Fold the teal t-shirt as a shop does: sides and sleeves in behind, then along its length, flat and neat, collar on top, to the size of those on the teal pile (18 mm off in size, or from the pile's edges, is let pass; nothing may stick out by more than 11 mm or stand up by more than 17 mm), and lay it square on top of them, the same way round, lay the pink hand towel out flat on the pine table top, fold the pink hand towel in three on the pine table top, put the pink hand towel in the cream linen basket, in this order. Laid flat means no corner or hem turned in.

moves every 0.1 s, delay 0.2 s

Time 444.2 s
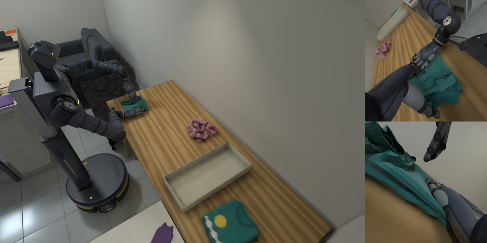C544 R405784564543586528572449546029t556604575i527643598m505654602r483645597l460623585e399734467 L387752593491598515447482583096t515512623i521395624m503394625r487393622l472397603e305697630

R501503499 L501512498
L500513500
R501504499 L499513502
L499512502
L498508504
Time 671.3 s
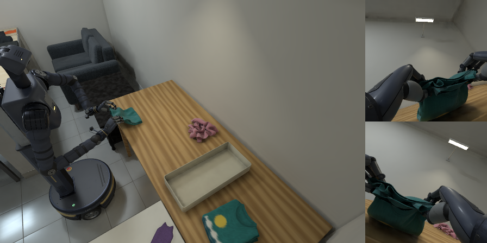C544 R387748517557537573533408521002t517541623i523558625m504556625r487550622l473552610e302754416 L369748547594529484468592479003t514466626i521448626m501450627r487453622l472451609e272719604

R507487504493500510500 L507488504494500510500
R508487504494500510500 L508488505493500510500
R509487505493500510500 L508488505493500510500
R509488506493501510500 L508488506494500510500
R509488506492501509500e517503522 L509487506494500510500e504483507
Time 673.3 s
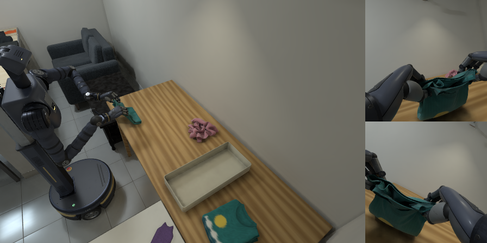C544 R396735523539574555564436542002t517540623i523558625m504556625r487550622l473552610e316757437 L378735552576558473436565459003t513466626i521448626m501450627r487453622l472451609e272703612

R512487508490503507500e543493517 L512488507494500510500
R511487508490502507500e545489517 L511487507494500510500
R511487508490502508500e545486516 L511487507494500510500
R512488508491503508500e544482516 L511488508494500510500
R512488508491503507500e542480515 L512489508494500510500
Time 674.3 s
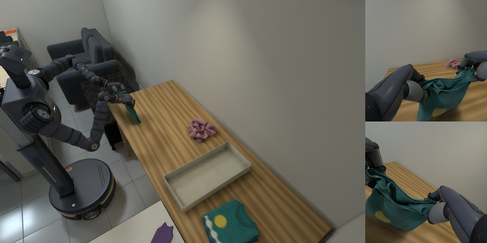C544 R408724531519596522581472552001t517541623i523557625m504556625r487550622l473552610e358742453 L389723560553573457419528448003t513466626i521448626m501450627r487453622l472451609e280682616

R510491507491501508500e528470510 L511492506494500510500
R509492506492500507500e524471508 L509492506495500510500
R508493506493500507500e520473507 L508493505495500509500
R507494504494500505500e515479505 L506494504496500506500
R505496503496500503500e510485503 L504496503498500504500
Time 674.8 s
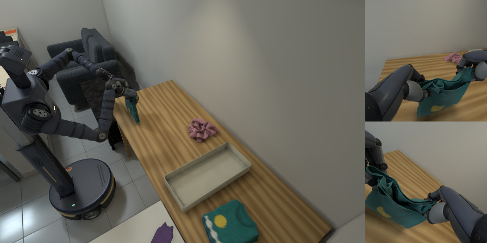C544 R413719534505600505584493554001t517541623i523557625m504556625r487550622l473552610e374726459 L394719563539577449416507446002t512467626i521448626m501450627r487453622l472451609e286669614

L502498502499500503500
hold
hold
hold
hold
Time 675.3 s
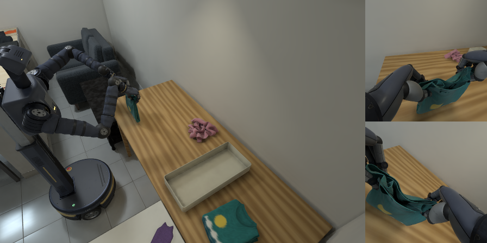C544 R414718535500600500584500554000t517541623i523558625m504556625r487550622l473552610e378719460 L396717564535577446416501446002t512467626i521448626m501450627r487453622l472451609e288663613

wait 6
R500499500 L500500500
hold
hold
hold
hold
hold
R505501503e503495500 L504501503
R510502506e506491499 L509502506
R513504507e508489498 L513504508
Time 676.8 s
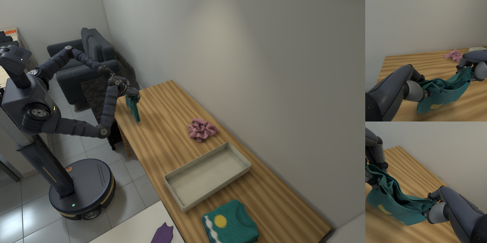C544 R414718535501600500584499554000t517542623i523558625m504556625r487550622l473552610e378719460 L396717564535577446416501446002t512467626i521448626m501450627r487453622l472451609e288663613

R514505508e508488498 L514505509
R511507506e505493499 L511506506
R506508503e501499499 L505508504
R497510499 L497510499
R491510495 L491511495
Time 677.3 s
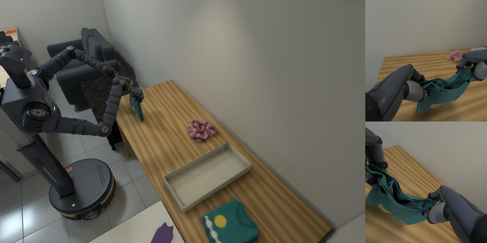C544 R421720539500600500584500554000t517542623i523558625m504556625r487550622l473552610e382714459 L402720568535577446416501446002t512467626i521448626m501450627r487453622l472451609e292664611

R487510492501500499500 L488510492501499498500
R486509491502501498500 L486509491501500497500
R486509491502501497500 L486509491502500497500
R486510491502500497500 L486510491502500497500
R487511492501500497500 L487511491502500497500
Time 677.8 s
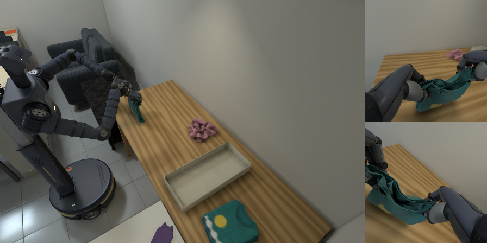C544 R416726536502600502584497554000t517542623i523558625m504556625r487550622l473552610e380720455 L398725565537577447416503446002t512467626i521448626m501450627r487453622l472451609e290670613

R487511492501500497500 L487511492502500497500
R488511492502500497500 L488511492501500497500
R488512492502500497500 L488512492501500497500
R488513493502500497500 L488513492502500497500
R488513493502500497500 L488513493502501497500
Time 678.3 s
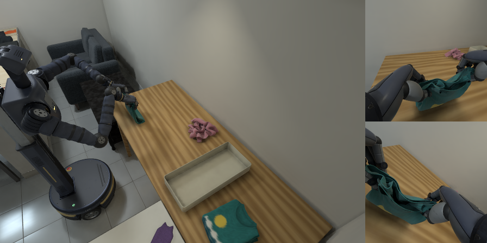C544 R409732532508599505584490553000t517542623i523558625m504556625r487550622l473552610e375728447 L391731561542576450416510446003t512467626i521448626m501450627r487453622l472451609e285680615

R488513492502500497500 L489513493502501497500e493514500
R488513493502500497500 L489513493502500497500e494512500
R489513493502500496500 L488513492502500496500e493515499
R488512492503500496500 L488513492503500495500e491518499
R488512492503500495500 L488512492503500495500e492518498
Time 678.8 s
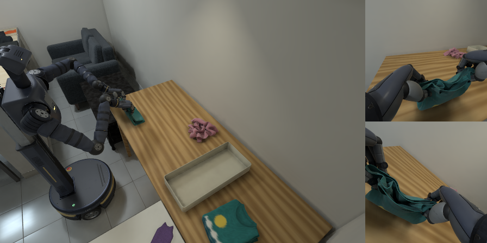C544 R403739528515598509583483553000t517542623i523558625m504556625r487550622l473552610e370734439 L385738557546576453417518447002t512466626i521448626m501450627r487453622l472451609e281688615

R488513492503500495500 L488512492503500495500e491518498
R488513492503500495500 L488513492503500495500e492517497
R488513492503500495500 L488513493503500495500
R488513493503499495500 L488513493503500495500
R488513493504500495500 L488513493503500494500
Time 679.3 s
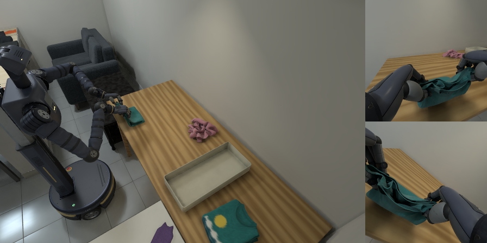C544 R397746524524596515581472551000t517542623i523558625m504556625r487550622l473552610e364740429 L378746553553574458419529448002t513466626i521448626m501450627r487453622l472451609e276698613

R488514493504500493500 L489514492504500493500
R488514492504500492500 L489514492505500493500
R489513493505500493500 L489512493504500493500
R491511494505500494500 L490511494503500493500
R492509495503500495500e491501488 L493509495503500495500e497509496
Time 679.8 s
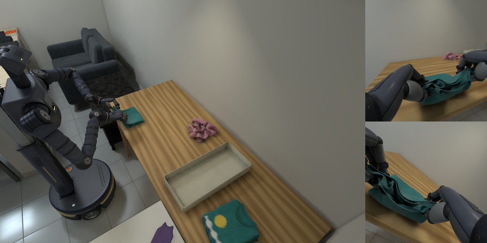C544 R390753520535591522577459549000t517542623i523558626m504556625r487550622l473552610e355744419 L372753549561570463423542451002t513466626i521448626m501449627r487453622l472451609e271708611

R494506497502500496500 L495506497502500496500
R498503499 L498503498501500498500
hold
L500500500
hold
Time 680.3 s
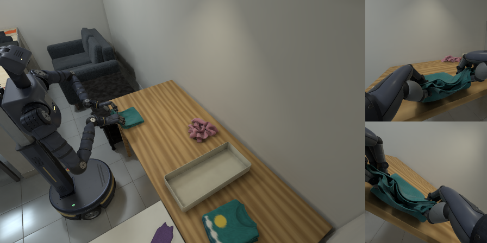C544 R387757518542587527573450547000t517542623i523558626m504556625r487550622l473552610e350745413 L369757547567566467427551453002t513466626i521448626m501449627r487453622l472451609e269713608

R500500499
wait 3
Rt501524489i497486495m501496498r499507502l498506501 Lt505463484i499515494m503506496r499493502l498493502
Rt498491503i498513503m500519503r499528504l496520503 Lt502498500i500485503m501483502r497470505l495475504
Rt498459503i499538501m500541501r499546501l497540498 Lt501534500i500459501m500457500r499453502l498455498
Rt499452502i499538500r501543498l501537495 Lt501545498i498458500m501457499r501456498l502458493
Rt500458497i500531496 Lt501543496i498469497m502470497l504478494
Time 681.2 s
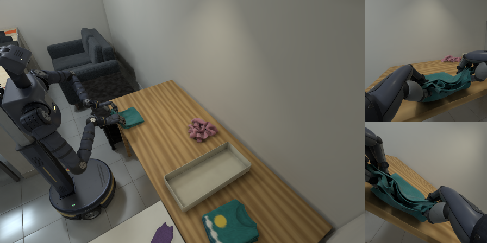C544 R387757518542587527573450547004t516542623i521560627m504561627r486560624l470560611e350745413 L369757547567566467427550453005t514464626i524445627m502445628r486443624l469442612e269713608

Rt500481496i500513497m500512497r501510497l503513495 Lt501519497i499482496m502485497r502488497l504491496
Ri500504499 Lt500505499l501493497
Rt499499500m500504499
hold
Lt500499500l500498499
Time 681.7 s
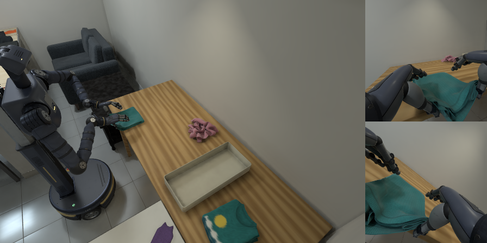C544 R387757518542587527573450547094t515492624i521600626m504601625r487602622l472599605e350745413 L369757547567566467427550453094t515510624i521403627m504399626r487398622l472401605e269713608

R499500500501500499500 L499500499501500499500
R498501499502500498500 L498501499502500497500
R497502498503500496500 L497502498503500496500
R496502497503500494500 L496502498503500495500
R495503497504500493500 L495502497504500493500
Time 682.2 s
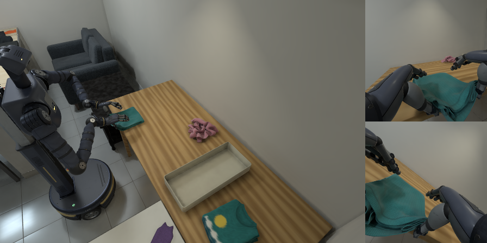C544 R387758518543586528572448546096t514491624i521602625m504602625r487603621l472600605e349745413 L368757546569565468428553454093t515508624i521402627m504398625r487397622l472398604e268713608

R494503497505500493500 L494503496505500492500
R494503496505500492500 L494503496505500492500
R494503496505500492500 L494503496505500492500
R494503496505500492500 L495502496505500492500
R494503496505500492500 L495502496504500492500e502506496
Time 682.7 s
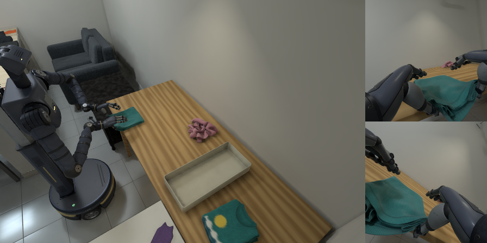C544 R384759516555575536563434541096t514491624i521602625m504602625r487603621l472600605e342746407 L366758545577557474437566460094t515508624i521402627m504398625r487397622l472398604e266719605

R494502496505500492500 L494502496504500492500
R494502496505500492500 L494502496505500492500
R494503496505500493500e496500496 L494503497505500493500
R493503496505500492500e497499497 L494502496505500493500
R494502496505500492500 L493502495505500492500
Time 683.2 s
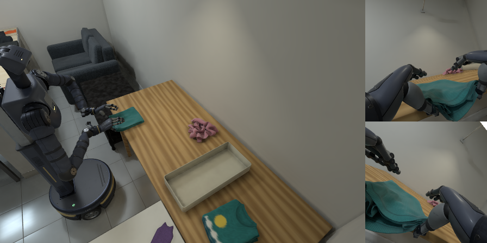C544 R382760514565564542554423534096t514491624i521602625m504602625r487603621l472600605e337747404 L363759543585548478447578466094t515508624i521402627m504398625r487397622l472398604e266722603

R493502496505500493500 L493502495505500492500
R492502495505500492500 L493502496505500492500
R492502495505500492500 L493501495505500492500
R492502495505500492500 L492502495504500492500
R492502495505500492500 L491502495504500492500
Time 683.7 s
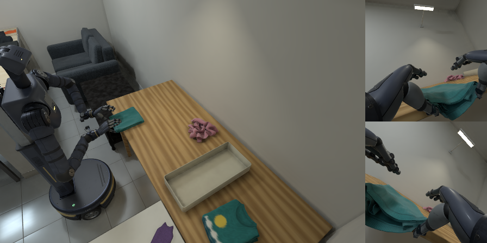C544 R378760512573549547541413526096t514491624i521602625m504602625r487603621l472600605e335746402 L359760541591537482459588474094t515508624i521402627m504398625r487397622l472398604e266726600

R491503495505500493500 L492502494505500492500
R491503495505500493500 L492502494505500492500
R491503495505500492500 L491503495505500493500
R491503494505500492500 L491503494505500493500
R490503493505500492500 L490503493505500492500
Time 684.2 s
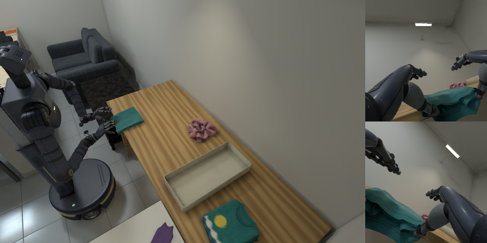C544 R373761509579533552528405517096t514491624i521602625m504602625r487603621l472600605e334747402 L355760538596524485473595483094t515508624i521402627m504398625r487397622l472398604e266730597

R490504493504500492500 L489504493505500492500
R490505493504501492500 L489505494505500492500
R490506494505501492500 L490505494505500492500
R490506495505500493500 L491506494505500492500
R492506495505500493500 L492506495505500492500
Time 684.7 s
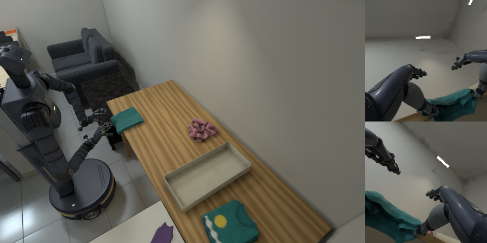C544 R368762505583515553512401508096t514491624i521602625m504602625r487603621l472600605e332748404 L349762534599511487488599492094t515508624i521402627m504398625r487397622l472398604e266734593

R494508496505500492500 L494507496505500492500
R496509497505500492500 L496508497505500493500
R497510498505500492500 L497510497504500493500
R497512498505500492500 L497512498504500492500
R497515499505500493500 L497515498505500492500
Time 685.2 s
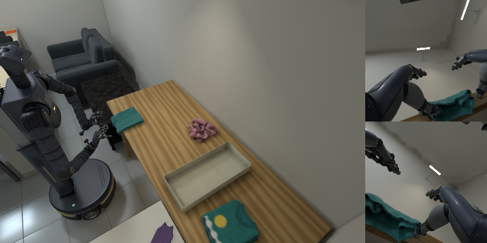C544 R364766503584497554498400498096t514491624i521602625m504602625r487603621l472600605e331750409 L345765532599497487503600502094t515508624i521402627m504398625r487397622l472398604e268738588

R498517499505500493500 L498517498505500492500
R499518499504500493500 L498517499505500493500
R500517499504500493500 L499516499504500494500
R500514500503501495500 L500513500503500495500
R500510501502501497500 L500510500503500496500
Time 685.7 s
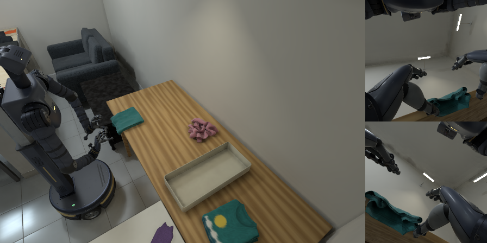C544 R362773502582479553483402489096t514491624i521602625m504602625r487603621l472600605e330754421 L344773531598483486518598511094t515508624i521402627m504398625r487397622l472398604e272743580

R500506500501500498500 L500506500
hold
hold
R503500502 L503500502
R508500505 L508501505
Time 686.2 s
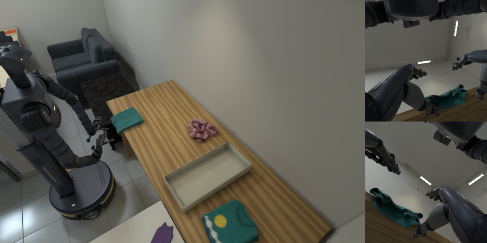C544 R362778502581472552476404485096t514491624i521602625m504602625r487603621l472600605e329755430 L344777531596478485524596515094t515508624i521402627m504398625r487397622l472398604e275746574

R513500508 L513501508
R517500510 L517500510
R519499512501500499500 L520499512501500499500
R520499513 L521500513
R520500513 L519501513
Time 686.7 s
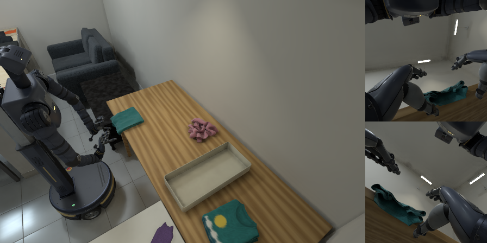C544 R367778505581472552477404485096t514491624i521602625m504602625r487603621l472600605e331755433 L349777534596478485524596515094t515508624i521402627m504398625r487397622l472398604e277746574

R517500511 L517500511
R513500508 L513500508
R509500506 L510500506
R505500503
L501500501
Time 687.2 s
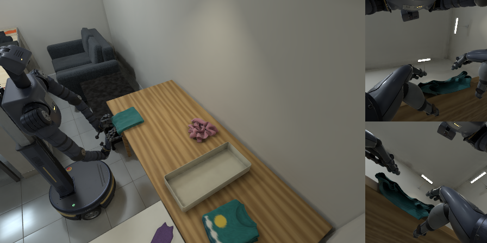C544 R377778511580471552476404484096t514491624i521602625m504602625r487603621l472600605e334754443 L359777540596477485525596516094t515508624i521402627m504398625r487397622l472398604e283745571

R500500500
hold
R500499500t501504500i500498500m500496500r500495500l500496502 L500500500500500499500t500494501i500498499m500504500r500503499l500503502
R500498500t501512500i500490500m500488500r500487500l500489504 L500498500t500486501i500506499m500512500r500511499l500509504
R500498500t500512500i500489500m500488500r500487500l500489504 L500497499t500487500m500512500r500511500l500509504
R500497500t500511500i500490499m500488500r500488500l500491502 L500497500t500490500i500505499m500512500r500512500l500507503
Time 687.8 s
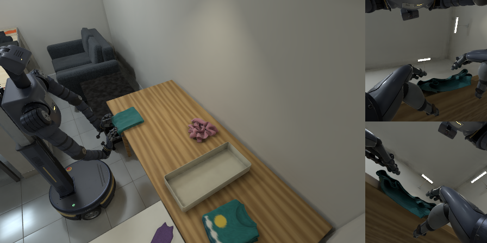C544 R379778512581471552476404484094t515492624i521601626m504601625r487602621l472599605e335754445 L360777541596477485525595516092t515507624i521402627m504398625r488398622l472399604e284746570

R500497500t500512500i500490500m500488500r500488500l500488501 L500497500t500491499i500507499m500512500r500513500l501510502
R500497500t500512500i500489500m500488500r500488500l500495500 L500496500t500488500i500510500m500512500r500512500l501515501
R500497500t500511500i500488500m500490500r500495500l500496500 L499496499t500489500i500509500m500511500r500510500l500512500
R500497500t500512498i500493499m500497499r500497500l500498500 L499497500t500497500i500511500m500505500r500505500l500503500
R500496500t502527494i500486498m500492498r500495500l500495500 L500497500t500498500i500504500m500503500r500503500l500501500
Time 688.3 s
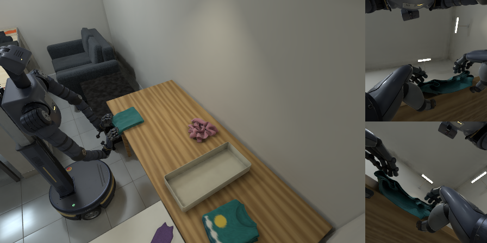C544 R379776512581471552476404484052t515514625i521581626m504579625r487579621l472581609e336754442 L360775541596477485526595516053t515486625i521416626m504420625r488420622l473420609e284744573

R500497500t503535489i500481496m500489497r500493500l500493500 L500497500t500499500i500505500
R500497500t502523493i500486497m500490498r500492500l500493500 L500497500t500495499i500502499m500502499r500501500
R500497500t500505499i500494499m500493500r500491500l500491500 L500497500t500499500m500501500
R500497499t499494503i500498500r500492500l500492500 L500496500
R500497500t499492504i500499501m500498501r500493500l500493500 L499496500m500499500
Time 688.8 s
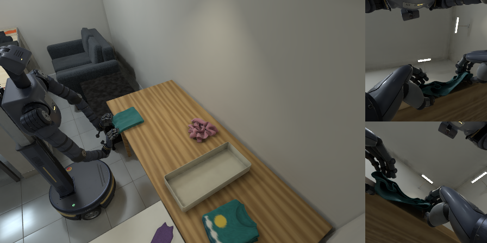C544 R379774512581471552476404484006t517545617i521564623m504567623r487572621l472574609e336754440 L360774541596477485526595516042t515482624i521424626m504425625r488424622l473422609e283744574

R500497500t499492504m500499501r500495500 L499497500
R500496500t499493503i500501501l500497500 L500497500
R500497500m500499501r500497500l500498500 L500497500
R500497500t500497501l500497500 L500497500
R500496500t500497501 L500496499
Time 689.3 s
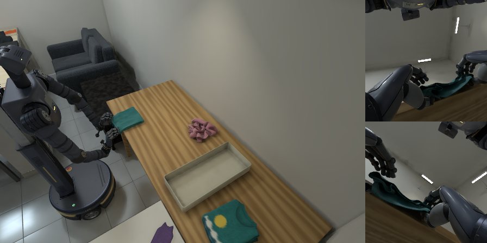C544 R379773512581471552476404484014t516535623i521563624m504564624r487562622l472564609e337754438 L360772541596477485526595516042t515482625i521425625m504425625r488424622l473422609e282743576

R500497500m500499500r500499500 L500496499
R500497500 L500497500
Rt500499500
Ri500501501r500499500
Rt500499500
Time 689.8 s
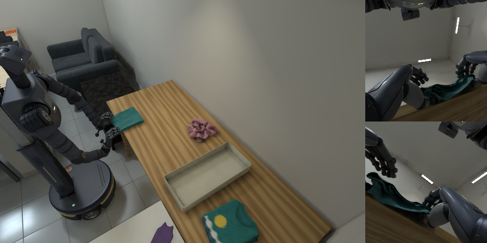C544 R379771512581471552476404484018t515531624i521564624m504563625r487560622l472561609e338753436 L360770541596477485526595516042t515482625i521425625m504425625r488424622l473422609e282742578

hold
Rt500503500i500498500m500499500l500499500 Lt500495500i500503501m500504501r500504500l500504500
Rt501515496i500492498m500496499 Li500504501r500505500l500505500
Rt503527490i499485495m500492498 Lt500495500i500504500m500505500r500505500l500505500
Rt504534483i499481492m501490496r500498500l501499500 Lt500495500i500506500m500506500r500505500l500505500
Rt504528485m501491496l501498500 Lt500495500i500506500m500506500r500505500l500505500
Rt504527486i499483494r500498500 Lt500495500m500506500r500505500l500505500
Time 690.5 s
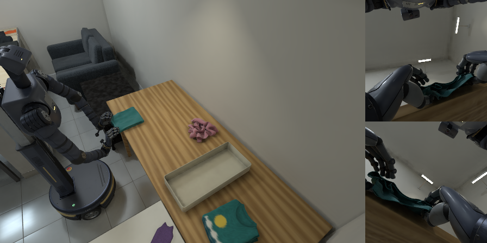C544 R379771512580471552476404484004t516540622i521559624m504560624r487559622l472560609e338753436 L360770541596477485526595516034t515478625i521428626m504429626r488429622l473427609e282742578

Ri499483493m500490496r500498500l500498500 Lt500495500i500506500m500506500r500505500l500505500
Rt504527485i500482493l500498500 Lt500495500i500506500m500506500r500505500l500505500
Rt504528485i500481492m500489496r500497500l500498500 Lt500495500i500506500m500506500r500505500l500505500
Lt499495500i500506500m500506500r500505500l500505500
Rl500499500 Lt499495500i500506500m500506500r500505500l500505500
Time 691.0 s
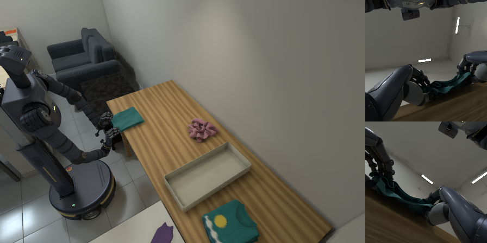C544 R379771512580471552476404484003t515542621i520559624m504559624r487556622l473558609e338753436 L360770541596477485526595516018t516470625i521437626m504438626r488436622l472435609e282742578

Rt505529484i501480492l500499500 Lt500495500i500507500m500506500r500505500l500505500
Lt500494499i500507499m500507499r500505500l500505500
Rm501489495 Lt500493499i500508499m500507499r500505500l500505500
Rr500499500l500499500 Lt500497499i500508498m500508499r500505500l500505500
Lt500496499m500505499r500506500l500506500
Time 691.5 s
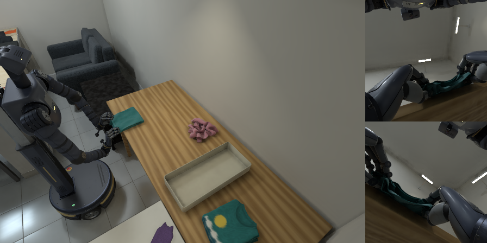C544 R379771512580471552476404484002t515542622i520559625m504558625r487554622l473556609e338753436 L360770541596477485526595516006t515466625i521445626m504446627r488444622l472443609e282742578

Rt504530484 Lt501480493i499511496m501507496r500506500l500505500
Lt503464485i498517492m501510493
Rm500488496 Lt505455477i498523489m501513492
Ri499479492
Rr501499500 Li495522489
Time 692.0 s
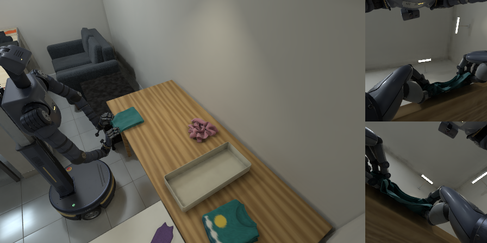C544 R379771512580471552476404484002t516542622i520559625m504559625r487554622l472555609e338753436 L360770541596477485526595516003t515466625i522448626m504448627r487452622l472450609e282742578

Rt505531483m501488494r500498500l500499500
Ri503478491m501488495l500498500 L501499501
R501500501
L502500501
R501500501t504532482m502487494r501498499 L502500501
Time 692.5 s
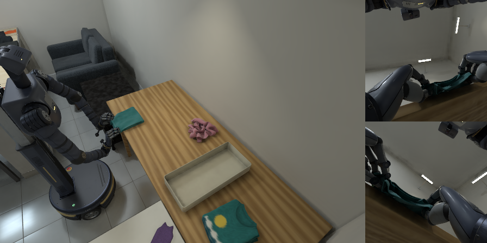C544 R379771512580471552476404484002t515541622i518559625m503557625r487552622l472554609e338753436 L360770541596477485526595516001t516464625i521448626m509448627r488453622l472451609e282742578

R501500501 L502499501t504459478
L502499501m496514492
R501500501t503533482 L502500501
L501500501
R501499500 L501500501
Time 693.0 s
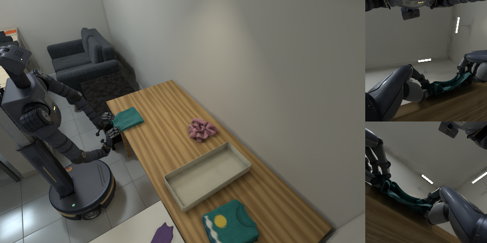C544 R379771513580471552476404484002t517541622i523558626m505557626r488551622l472553609e338753437 L361770542596477485526595516002t516464625i521448626m509448627r488453622l472451609e283742578

hold
hold
hold
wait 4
R500499500499500501500 L500498500499500502500
R501496500498500502500 L500495500498500503500
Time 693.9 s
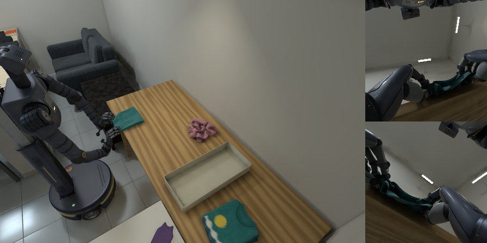C544 R380771513580471552476404484002t517541623i523559626m505557626r488551622l472553609e338753437 L361770542596477485526595516002t516464625i521448626m509448627r488453622l472451609e283742578

R501493500497500504500 L501493500498500504500e498493512
R501491501497500506500 L501491500497500506500
R501490501496500507500 L501490501496500507500
R501489501495500507500 L501489501495500507500
R501488501495500507500 L502488502495500507500
